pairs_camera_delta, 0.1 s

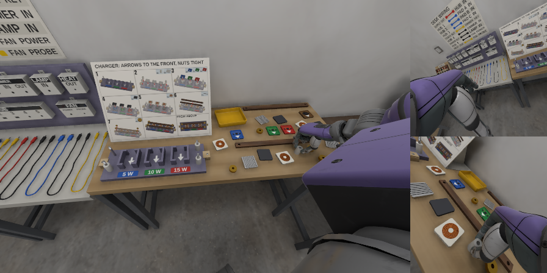R 359 42 588, 1 66 75, -48 -66 58, 6, tips 15 31 124, 16 60 125, 6 44 72, -10 40 64. L -389 183 5, 0 66 75, 53 64 -56, 96, tips 15 12 123, 21 -106 124, 4 -106 125, -13 -107 122. Base. Head -32 49. Camera 502, 0 -66 -75

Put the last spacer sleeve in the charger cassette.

R: position x=+0 y=+0 z=+0 grip=-6 thumb thumb_x=+1 thumb_y=+11 thumb_z=-3 index index_x=+2 index_y=-11 index_z=-4 middle middle_x=+0 middle_y=+0 middle_z=-3 ring ring_x=+0 ring_y=+0 ring_z=-3 | L: position x=+0 y=+0 z=+0 | head pan=+0.1 tilt=-0.1
